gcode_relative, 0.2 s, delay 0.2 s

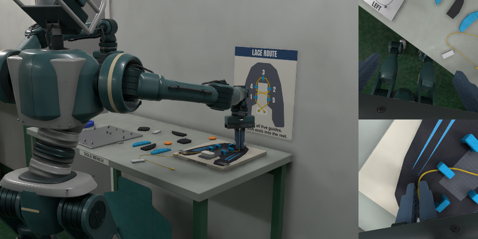R 528 -473 36, -10 -6 -99, -50 87 -1, 6. L 353 5 288, 0 0 -100, 0 -100 0, 110. Base. Camera -1119 -823 544, 91 34 -23, 35 -94 0

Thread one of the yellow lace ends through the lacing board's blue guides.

T1 G91 G1 X-1.1 Y2.5 Z-0.2 A0.1 B0.0 C13.3 S0.0
